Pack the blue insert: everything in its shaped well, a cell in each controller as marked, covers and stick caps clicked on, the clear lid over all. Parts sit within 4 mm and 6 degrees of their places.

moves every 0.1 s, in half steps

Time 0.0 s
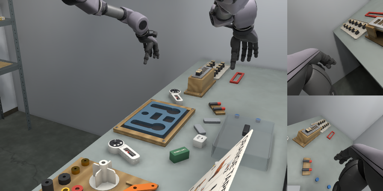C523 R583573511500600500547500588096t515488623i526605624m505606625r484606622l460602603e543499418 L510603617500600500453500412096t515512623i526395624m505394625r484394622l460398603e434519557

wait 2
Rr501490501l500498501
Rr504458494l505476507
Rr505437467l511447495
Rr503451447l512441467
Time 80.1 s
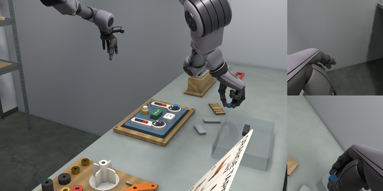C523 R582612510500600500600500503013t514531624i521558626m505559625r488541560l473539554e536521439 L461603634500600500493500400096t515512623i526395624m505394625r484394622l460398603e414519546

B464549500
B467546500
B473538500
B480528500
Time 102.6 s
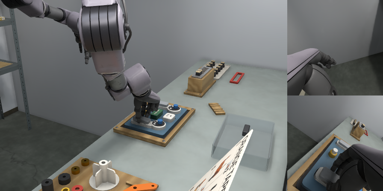C523 R500624501492600504543500590025t515527624i522567625m505567625r488542556l472539551e479526415 L434603617500600500493500400096t515512623i526395624m505394625r484394622l460398603e390519531

Rt500499500i500501500m500501500
Rt500497500i500502500m500503500
Rt500496500i500503500m500504500
Rm500502500r500499502l500499502
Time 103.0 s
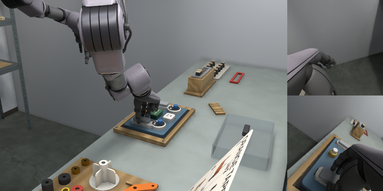C523 R500624501492600504543500590030t515525624i522569625m505570625r488542556l472539552e479526415 L434603617500600500493500400096t515512623i526395624m505394625r484394622l460398603e390519531

Rt500498500r500499505l500499504
Ri500501500r500499505l500499505
Rr500499506l500499505
Rr500499505
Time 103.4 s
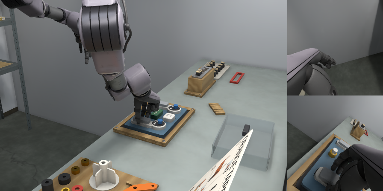C523 R500624501492600504543500590033t515523624i523571625m505570625r489540562l473538557e479526415 L434603617500600500493500400096t515512623i526395624m505394625r484394622l460398603e390519531

hold
Rl500500501
R500498500r500500501
R498492502496500494500
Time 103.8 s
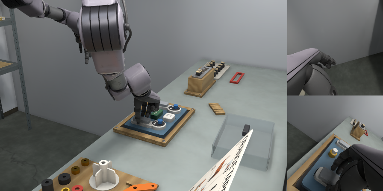C523 R500623501493600504543500590033t515523624i523571625m505570625r489540566l473538559e479526415 L434603617500600500493500400096t515512623i526395624m505394625r484394622l460398603e390519531

R498484502492500486500
R500482508494500486500
R508484512
R516490524
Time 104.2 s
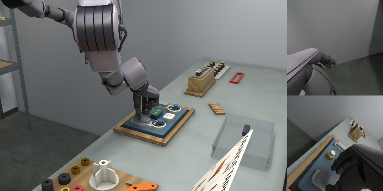C523 R501620502500600500543500590033t515523624i523571625m505570625r489540566l473538559e476526415 L434603617500600500493500400096t515512623i526395624m505394625r484394622l460398603e390519531

R520496532
R514504526
R508510512
R500520500
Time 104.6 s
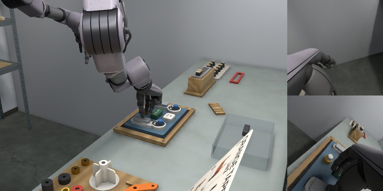C523 R504621507500600500543500590033t515523624i523571625m505570625r489540566l473538559e479529418 L434603617500600500493500400096t515512623i526395624m505394625r484394622l460398603e390519531

R500524500
R498526498
hold
R498524494
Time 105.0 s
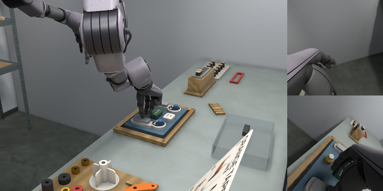C523 R504621507499600499542501591034t515522624i523571625m505570625r489540566l473538559e478529419 L435603617500600500493500400096t515512623i526395624m505394625r484394622l460398603e390519531

hold
Rt501501501
R502518496
R504496494502514496500t501501502
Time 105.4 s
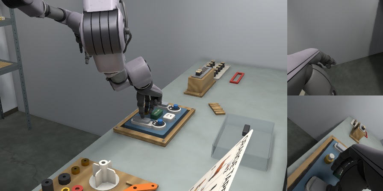C523 R503622507498600498543502590032t515524623i523571625m505570625r489540566l473538559e478529419 L434603617500600500493500400096t515512623i526395624m505394625r484394622l460398603e390519531

R512468494502526496500
R534434489504540496500
R560416479502548498500t500502499i500499500m500499500
R585428467502554498500t500504499m500500501
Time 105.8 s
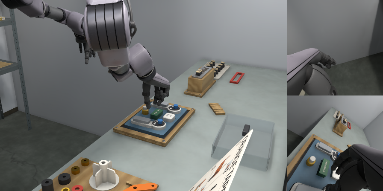C523 R510611504499600499564501577032t515524625i523571625m505570625r489540566l473538559e482525414 L434603617500600500493500400096t515512623i526395624m505394625r484394622l460398603e390520531

R599450462502556498500t500507499i500498500m500498500r500500499l500500499
R609472456500556500500t499500500i500498500r500501500l500500501
R613488454500554500500t500498500l500500501
R617496454498556500500m500499500r500500501
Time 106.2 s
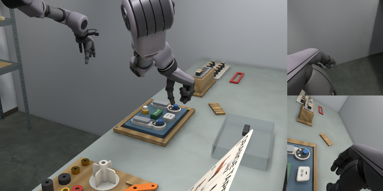C523 R535603494500600501590500543027t515526624i522568625m505568625r489541566l473538560e502516412 L434603617500600500493500400096t515512623i526395624m505394625r484394622l460398603e390519531

R617500454498556500500
R615500454498556500500
R615500452498556498500
R617502452498556498500
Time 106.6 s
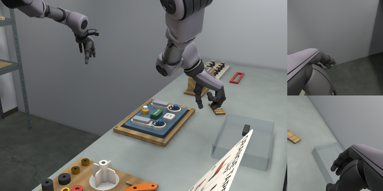C523 R558603485500600500600500504028t515526624i522568625m505568625r489540567l473538560e522507417 L434603617500600500493500400096t515512623i526395624m505394625r484394622l460398603e390519531

R617504454498556500500
R613508454500556500500
R607512458500552500500
R587522465498544500500
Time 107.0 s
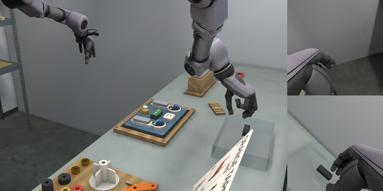C523 R582605476500600501594500467028t515526624i522568625m505568625r489540567l473538560e534502426 L434603617500600500493500400096t515512623i526395624m505394625r484394622l460398603e390519531

R558528477498534500500
R526524486498520500500
hold
R500502500
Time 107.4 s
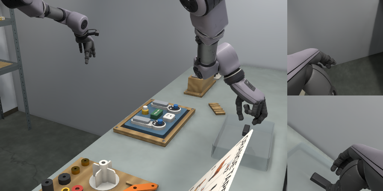C523 R587609473500600500590500456028t515526624i522568625m505568625r489540567l473538560e533507430 L434603617500600500493500400096t515512623i526395624m505394625r484394622l460398603e390519531

hold
R500502500
R504512508500498500500
R508524518500496500500
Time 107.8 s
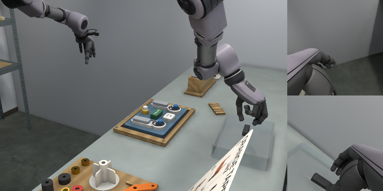C523 R588610474500600500590500457028t515526624i522568625m505568625r489540567l473538560e532508431 L434603617500600500493500400096t515512623i526395624m505394625r484394622l460398603e390519531

R506538520
R504546512500496500500t500501500i500499500m500499500
R500542504t500505500i500496500m500495500
R498532502i500496500
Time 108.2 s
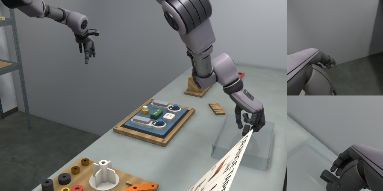C523 R588619477499600500591500458022t515528624i522566625m505565625r489540567l473538560e526518436 L434603617500600500493500400096t515512623i526395624m505394625r484394622l460398603e390519531

R500516500t500504500i500495500m500495500
Rt500504500i500495500m500495500
Ri500495500m500499500
Rt500499500i500495500m500501500
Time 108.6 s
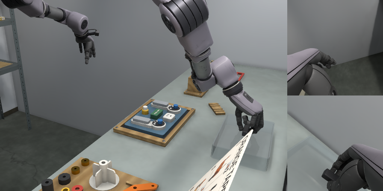C523 R588620477500600500591500458016t515531625i522561626m505562626r489540567l473538560e524520438 L434603617500600500493500400096t515512623i526395624m505394625r484394622l460398603e390519531

Rt500504499i500499499m500498499r500500499l500500499
Rt501511497i500496498m500494498r500500497l500500498
Rt501517495i500494498m500492497l500500497
Ri499493498r500500497
R500500500t502515495i499492498m500492497r500500497l500500498
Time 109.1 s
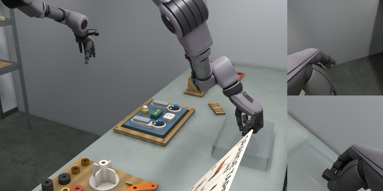C523 R588620477500600500591500458014t515532624i522561625m505561625r489540563l473538557e524520438 L434603617500600500493500400096t515512623i526395624m505394625r484394622l460398603e390519531

Rr500500497l500500498
R498478502r500500497l500500498
R492448504r500500497l500500498
R476424516500502500500
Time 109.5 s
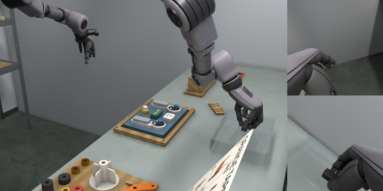C523 R587614477500600500591500458013t515533624i522561626m505560625r489540559l473538554e527516435 L434603617500600500493500400096t515512623i526395624m505394625r484394622l460398603e390519531

R452412529r500501498l500501498
R423424543500502500500
R405446551
R393470558500502502500r500501498l500501498
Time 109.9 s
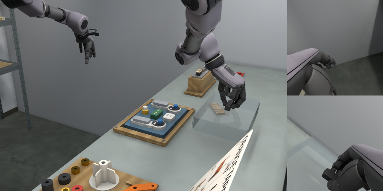C523 R571600486501600500590499457013t515533624i522561626m505560625r488541557l473539553e533506430 L434603617500600500493500400096t515512623i526395624m505394625r484394622l460398603e390519531

R389486560
R389494562500502502500
R391500560500504500500
R393500560
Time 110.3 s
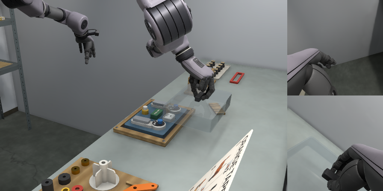C523 R551599497500600500589500455013t515533624i522561626m505560625r488542556l472539551e515524431 L434603617500600500493500400096t515512623i526395624m505394625r484394622l460398603e390519531

R391502560
R391504558500502502500
R391508558
R401522554500502500500
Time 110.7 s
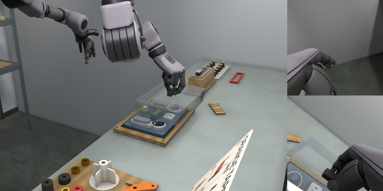C523 R528599509500600500589500454013t515533624i522561626m505560625r488542556l472539551e487540442 L434603617500600500493500400096t515512623i526395624m505394625r484394622l460398603e390519531

R411538549
R444552531
R474560514
R498542500
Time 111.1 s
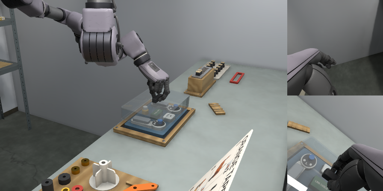C523 R515609516500600499589500454013t515533624i522561626m505560625r488542556l472539551e472544451 L434603617500600500493500400096t515512623i526395624m505394625r484394622l460398603e390519531

R502518498
R502502500
hold
hold
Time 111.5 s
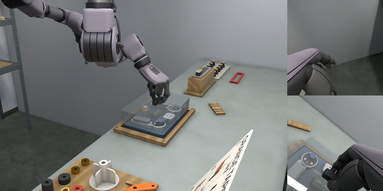C523 R515612516500600500589500454013t515533624i522561626m505560625r488542556l472539551e472544451 L434603617500600500493500400096t515512623i526395624m505394625r484394622l460398603e390519531

R502502500
R504504500502500500500
R504506500
R502508498
